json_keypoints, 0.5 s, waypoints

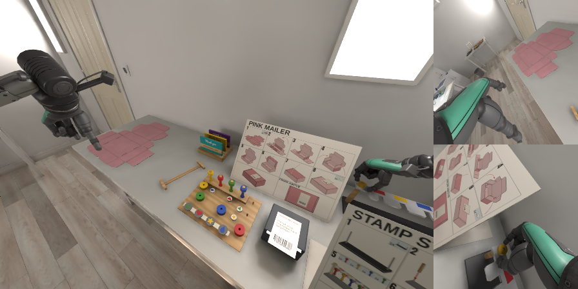R 561 -470 129, 0 1 -100, 94 34 0, 18, tips 15 24 124, 16 70 126, 6 43 73, -10 41 66, -21 39 60. L 427 452 327, 1 0 -100, -42 -91 -1, 96, tips 15 12 123, 24 -106 124, 6 -107 125, -10 -40 66, -21 -39 59. Base. Head 9 31. Camera 120 13 571, 80 13 -58, 15 -99 -1
{"right": {"points": [561.0, -470.9, 248.9, 543.0, -476.8, 128.9, 578.6, -463.7, 128.9], "thumb": [15.0, 23.7, 124.3], "index": [15.5, 70.4, 125.6], "middle": [6.2, 43.0, 73.4], "ring": [-9.6, 40.7, 65.8], "little": [-21.1, 38.6, 59.6]}, "left": {"points": [425.3, 451.6, 447.5, 402.4, 399.0, 327.2, 450.7, 504.5, 327.8], "thumb": [15.3, 12.4, 122.9], "index": [23.7, -106.2, 124.1], "middle": [6.3, -106.7, 125.1], "ring": [-10.0, -39.9, 66.0], "little": [-21.2, -38.9, 59.3]}, "base": [0.0, 0.0, 0.000], "head": [0.150, 0.550]}

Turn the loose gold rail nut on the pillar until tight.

{"right": {"points": [561.8, -470.7, 247.3, 550.4, -486.4, 127.4, 572.7, -455.2, 127.3], "thumb": [14.3, 23.7, 124.5], "index": [14.6, 69.2, 125.1], "middle": [6.2, 44.0, 74.4], "ring": [-9.6, 40.3, 66.1], "little": [-21.2, 39.0, 59.0]}, "left": {"points": [425.6, 451.5, 447.5, 402.6, 398.9, 327.1, 450.9, 504.4, 327.8], "thumb": [16.2, 12.3, 122.8], "index": [23.8, -106.2, 124.2], "middle": [5.5, -106.3, 125.0], "ring": [-10.0, -39.9, 66.1], "little": [-21.0, -38.9, 59.3]}, "head": [0.148, 0.550]}
